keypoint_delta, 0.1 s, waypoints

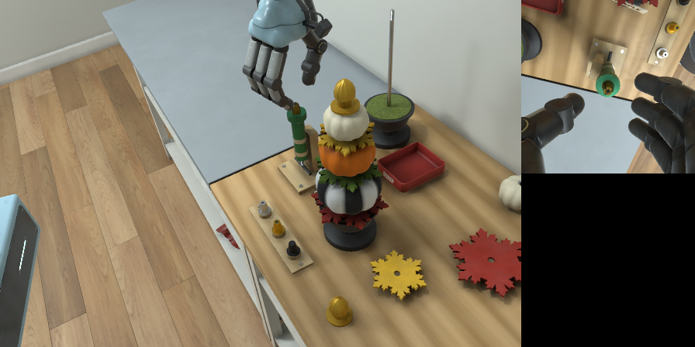R -16 496 767, 0 100 0, -78 -1 -62, 54, tips 0 -40 176, 30 37 178, 0 37 178, -30 37 178. Camera 730, -10 68 73, 99 15 0

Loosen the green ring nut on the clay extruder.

R502534502497500497504501502t500502500i500498500m500498500r500498500
